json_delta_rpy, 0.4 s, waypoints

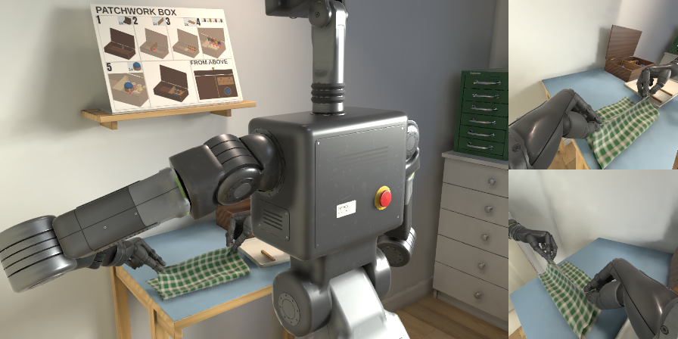R 360 3 70, -18 66 -73, 93 35 9, 0, tips 14 40 125, 25 48 125, 5 48 126, -10 43 56, -22 42 51. L 378 213 70, -18 -68 -71, -93 35 -10, 0, tips 12 -40 125, 23 -45 124, 2 -48 126, -10 -43 56, -22 -42 51. Base. Camera -631 630 604, 79 -56 -26, -59 -81 -2

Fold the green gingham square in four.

{"right": {"position": {"x": 22.8, "y": -1.4, "z": -17.6}, "rotation": {"roll": -0.1, "pitch": 7.2, "yaw": -0.2}, "thumb": {"thumb_x": 2.3, "thumb_y": 19.6, "thumb_z": -7.4}, "index": {"index_x": -3.2, "index_y": -7.5, "index_z": -2.9}, "middle": {"middle_x": 0.2, "middle_y": -9.6, "middle_z": -5.3}, "ring": {"ring_x": -0.2, "ring_y": 0.2, "ring_z": -0.1}, "little": {"little_x": 0.4, "little_y": 0.0, "little_z": -0.1}}, "left": {"position": {"x": 23.3, "y": -1.6, "z": -16.9}, "rotation": {"roll": 0.4, "pitch": 8.1, "yaw": 0.5}, "thumb": {"thumb_x": 4.4, "thumb_y": -21.1, "thumb_z": -7.9}, "index": {"index_x": -2.4, "index_y": 6.5, "index_z": -3.0}, "middle": {"middle_x": 2.8, "middle_y": 9.3, "middle_z": -5.2}, "ring": {"ring_x": 0.4, "ring_y": 1.2, "ring_z": 1.0}, "little": {"little_x": 0.4, "little_y": 0.0, "little_z": -0.1}}, "base": {"forward": 0.0, "left": 0.1, "turn_left": 0.0}}
